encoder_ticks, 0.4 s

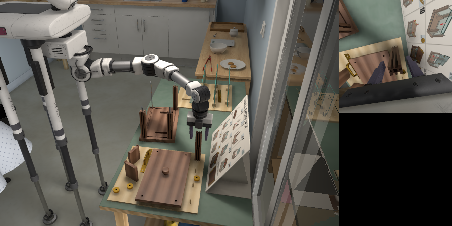R joints -12 96 96 58 82 88 44, 874 -197 148, 0 0 -100, 100 1 0, 58. Torso joints 648. Base. Camera 963 -1249 965, -18 82 -55, 98 20 -1
1916,3138,3144,2709,2979,3045,2544,58,648,0,0,2048

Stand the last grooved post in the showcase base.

1915,3136,3146,2710,2980,3042,2544,18,648,0,0,2048
